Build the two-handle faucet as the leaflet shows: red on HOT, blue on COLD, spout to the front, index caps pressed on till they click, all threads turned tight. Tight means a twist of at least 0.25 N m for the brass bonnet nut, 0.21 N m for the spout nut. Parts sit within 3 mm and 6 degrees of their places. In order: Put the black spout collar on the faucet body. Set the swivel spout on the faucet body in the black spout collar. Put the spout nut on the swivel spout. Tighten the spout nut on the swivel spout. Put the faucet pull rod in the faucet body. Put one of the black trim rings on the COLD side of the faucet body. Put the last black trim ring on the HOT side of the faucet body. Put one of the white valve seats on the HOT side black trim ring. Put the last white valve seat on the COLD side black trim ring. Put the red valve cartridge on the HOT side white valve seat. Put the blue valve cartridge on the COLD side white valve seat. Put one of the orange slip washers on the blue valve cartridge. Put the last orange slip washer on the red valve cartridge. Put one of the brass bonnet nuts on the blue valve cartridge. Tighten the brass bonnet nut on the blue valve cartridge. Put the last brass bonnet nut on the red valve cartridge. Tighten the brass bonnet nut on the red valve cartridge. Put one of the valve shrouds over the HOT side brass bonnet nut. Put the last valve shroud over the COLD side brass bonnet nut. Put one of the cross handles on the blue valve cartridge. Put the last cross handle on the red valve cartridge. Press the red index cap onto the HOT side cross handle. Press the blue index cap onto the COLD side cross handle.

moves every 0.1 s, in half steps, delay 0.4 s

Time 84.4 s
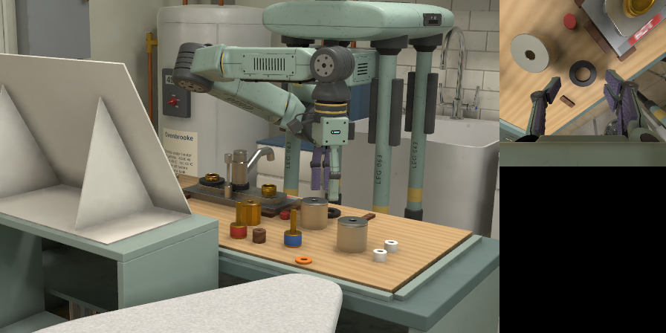C514 R540593586500600500486500599074e471539644

R502522499
hold
hold
R500500500500500500476
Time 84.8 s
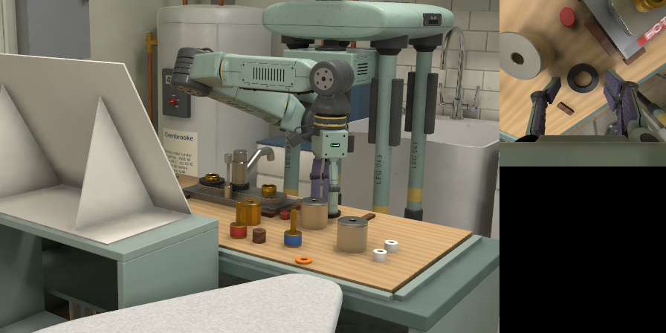C514 R540601586500600500486500599074e470542643

hold
hold
hold
hold
hold
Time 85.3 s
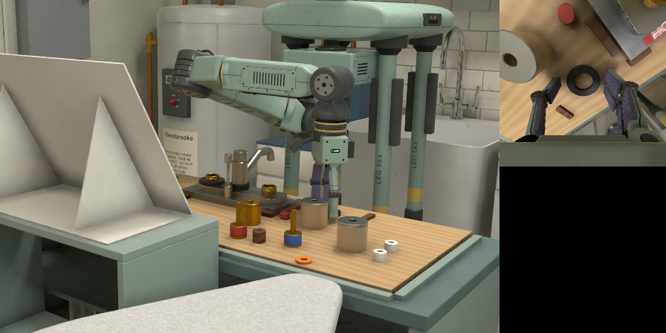C514 R540602586500600500486500599070e470542643

hold
R500500500500500500493
hold
hold
